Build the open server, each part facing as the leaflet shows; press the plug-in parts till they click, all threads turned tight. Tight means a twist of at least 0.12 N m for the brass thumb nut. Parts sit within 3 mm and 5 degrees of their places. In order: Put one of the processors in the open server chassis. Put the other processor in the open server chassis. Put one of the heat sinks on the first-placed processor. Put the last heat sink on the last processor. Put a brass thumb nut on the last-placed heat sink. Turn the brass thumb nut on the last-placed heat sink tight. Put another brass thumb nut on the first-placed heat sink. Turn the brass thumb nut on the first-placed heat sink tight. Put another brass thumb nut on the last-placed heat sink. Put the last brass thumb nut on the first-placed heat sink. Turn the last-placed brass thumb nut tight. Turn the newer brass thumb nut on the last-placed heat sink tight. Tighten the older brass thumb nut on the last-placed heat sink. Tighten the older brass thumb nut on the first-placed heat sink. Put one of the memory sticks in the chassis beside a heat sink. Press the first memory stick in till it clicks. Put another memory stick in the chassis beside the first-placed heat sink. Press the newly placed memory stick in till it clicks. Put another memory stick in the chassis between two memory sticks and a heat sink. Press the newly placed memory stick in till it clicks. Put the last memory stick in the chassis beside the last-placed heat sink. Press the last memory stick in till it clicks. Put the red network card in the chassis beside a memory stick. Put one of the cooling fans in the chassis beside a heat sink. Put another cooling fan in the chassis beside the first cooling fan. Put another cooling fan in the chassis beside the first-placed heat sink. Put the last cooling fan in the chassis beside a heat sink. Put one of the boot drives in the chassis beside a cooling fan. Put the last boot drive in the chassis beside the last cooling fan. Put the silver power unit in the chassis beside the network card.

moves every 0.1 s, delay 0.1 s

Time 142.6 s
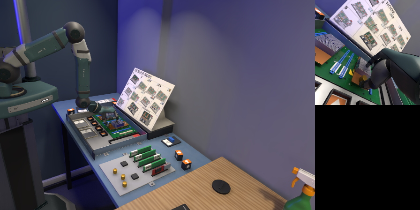C524 R447661541527595514584470545036t514508625i515574625m506543574e405532514

R517491503501502499500t508514500
R518487496501503499500t501516499
R514488489501504500500t496511499
R509493485500504500500t496501500
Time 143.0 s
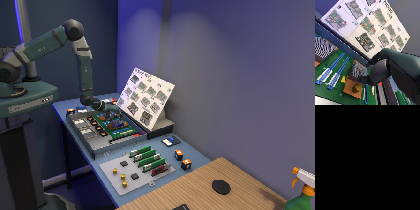C524 R453657539528595514585469542020t519524624i515574625m506543574e404529511

R503499484500503500500t497496500
R498503485500503500500
R493506487
R490508490t499498500
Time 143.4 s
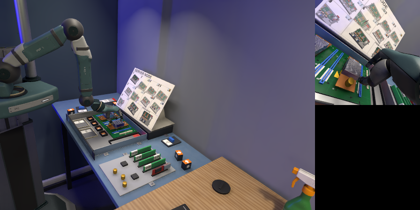C524 R452658533528595513587469538024t516520624i515574625m506543574e406529508

R488510497500499500500t499499500
R488509505500498500500
R490507511500496500500
R492505514500496500500
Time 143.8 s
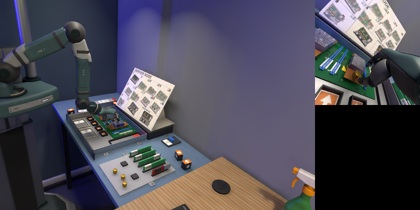C524 R447662535528595513586469541025t514519624i515574625m506543574e407532511

R496502517500496500500
R500499519500496500500
R506496516t507505500
R512494511t509510500
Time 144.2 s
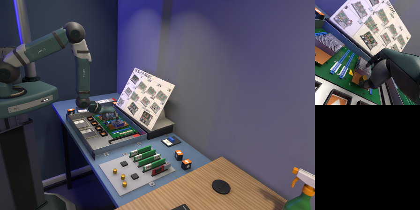C524 R447661540526595514584470545035t513509624i515574625m506543574e405532514

R516490503501502499500t506514500
R517486495501503499500t500514499
R513489488500504500500t497508499
R510493485500504500500t497500500
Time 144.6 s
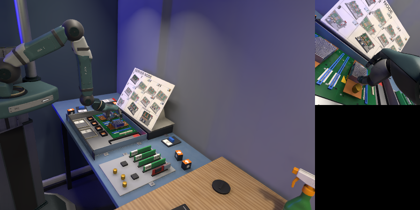C524 R453657539527595514585469542020t518524624i515574625m506543574e404529511

R504499484500503500500t497496500
R498503485500503499500
R493506487
R490508491500501500500
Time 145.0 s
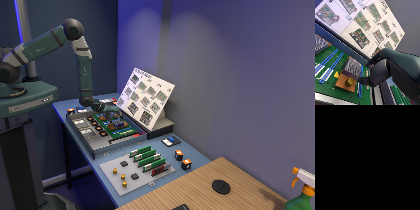C524 R452658533529595513587469538024t516520624i515574625m506543574e406529508

R488510497500499500500
R488509504500498500500
R489507511500497500500
R491505515500496500500
